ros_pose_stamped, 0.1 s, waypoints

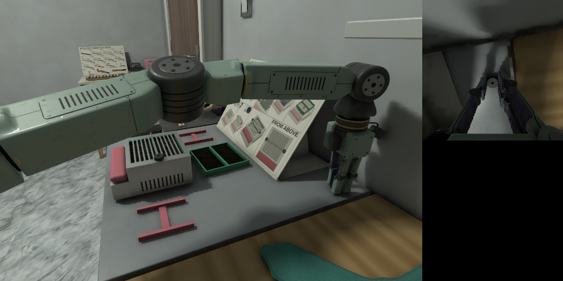R 924 -84 21, 2 0 -100, -34 -94 -1, 21. Base. Camera 430 -333 362, 44 79 -43, 86 -50 -3
pose: {position: {x: 0.9236, y: -0.0839, z: 0.0213}, orientation: {x: -0.985, y: 0.174, z: -0.010, w: 0.001}}
gripper: {position: 0.0209}
base: {forward: 0.0000, left: 0.0000, turn_left: 0.000}

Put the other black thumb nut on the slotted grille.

pose: {position: {x: 0.9169, y: -0.0818, z: 0.0403}, orientation: {x: -0.985, y: 0.171, z: -0.002, w: 0.001}}
gripper: {position: 0.0096}
base: {forward: -0.0002, left: 0.0001, turn_left: 0.000}
